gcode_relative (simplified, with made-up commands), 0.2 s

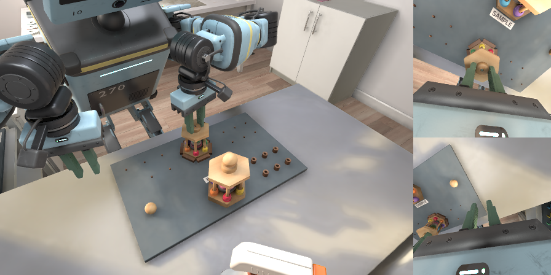R 487 -227 166, 0 0 -100, -34 -94 0, 21. L 466 54 115, 0 0 -100, 14 -99 0, 28. Base. Camera 850 -210 531, -56 44 -71, 62 79 1

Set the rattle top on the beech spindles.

T2 G91 G1 X0.1 Y-0.1 Z-6.5 A0.0 B0.0 C0.0 S0.0
